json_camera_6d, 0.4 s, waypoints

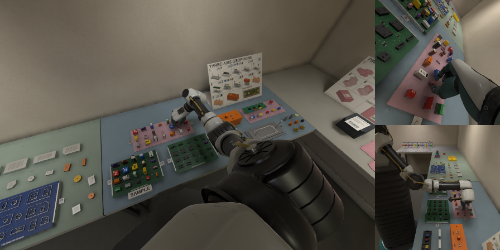R -59 -5 904, -12 49 86, -93 24 -27, 6, tips 15 32 124, 16 62 125, 7 44 74, -10 40 66, -21 39 60. Base. Head -41 52. Camera 737, 0 -62 -79
{"arm": {"position": [-0.059, -0.005, 0.904], "rotation": [0.340, 0.835, -0.432, -0.933, 0.241, -0.268], "gripper": 0.006, "thumb": [0.015, 0.032, 0.124], "index": [0.016, 0.062, 0.125], "middle": [0.007, 0.044, 0.074], "ring": [-0.010, 0.040, 0.066], "little": [-0.021, 0.039, 0.060]}, "base": [0.000, 0.000, 0.000], "head": [-0.720, 0.900]}

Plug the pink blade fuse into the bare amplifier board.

{"arm": {"position": [-0.059, -0.002, 0.908], "rotation": [0.340, 0.836, -0.431, -0.933, 0.241, -0.268], "gripper": 0.000, "thumb": [0.015, 0.038, 0.124], "index": [0.017, 0.055, 0.125], "middle": [0.007, 0.044, 0.074], "ring": [-0.010, 0.040, 0.066], "little": [-0.021, 0.039, 0.060]}, "base": [0.000, 0.000, 0.000], "head": [-0.720, 0.900]}
